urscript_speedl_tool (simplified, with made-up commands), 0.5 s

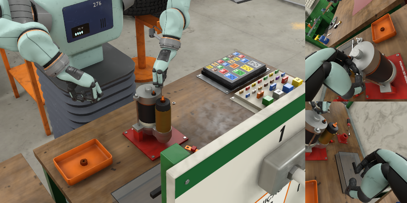R -188 543 726, 1 100 0, 98 -1 -20, 6, tips 14 26 91, 15 53 92, 5 36 62. L 4 616 910, 0 100 0, 37 0 93, 0, tips 14 -30 91, 15 -49 92, 6 -37 62. Base. Camera 795, -2 60 80, 100 3 0

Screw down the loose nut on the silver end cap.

right: speedl(in_tool([0.000, 0.000, 0.000, 0.00, 0.00, 0.00]), a=5)
right: rq_move(237)
right: set_thumb([0.000, 0.000, 0.000])
right: set_index([0.000, 0.000, 0.000])
right: set_middle([0.000, 0.000, 0.000])
left: speedl(in_tool([0.002, -0.002, 0.000, 0.01, -0.01, 0.74]), a=5)
left: rq_move(255)
left: set_thumb([-0.001, -0.007, -0.003])
left: set_index([0.000, 0.007, -0.002])
left: set_middle([0.000, -0.001, -0.009])
set_base([0.000, 0.000, 0.000])
